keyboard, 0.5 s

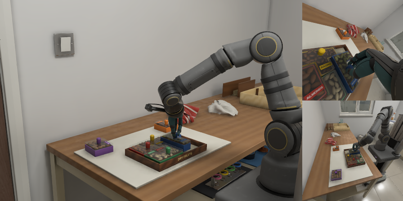R 90 411 1087, 0 100 8, 40 -7 91, 8, tips 13 30 103, 20 51 105, 4 50 105. Base. Camera 498, 0 25 97, 100 -1 0

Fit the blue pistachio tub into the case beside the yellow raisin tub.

> f18 x8
